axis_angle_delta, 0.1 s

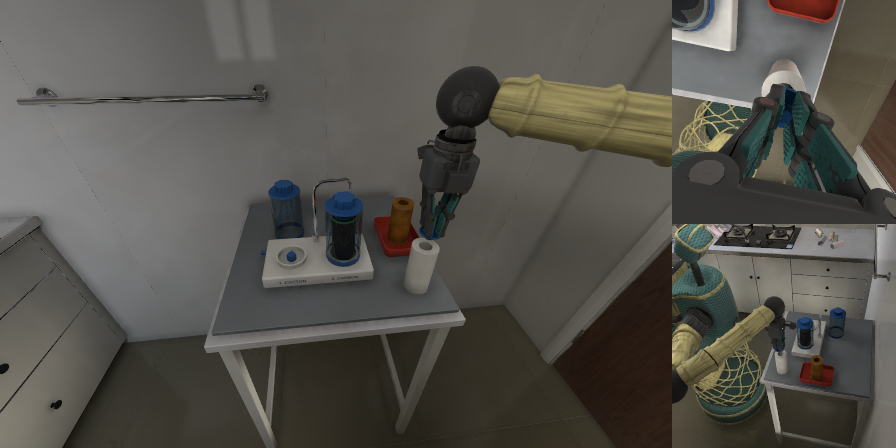R 551 -242 200, -1 1 -100, -8 -100 -1, 11. Camera 137 -8 508, 81 -7 -58, -9 -100 0

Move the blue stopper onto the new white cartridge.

position: 0.1 0.0 -0.7; rotation: -0.57 -0.83 0.01 0.1; gripper: 0.0
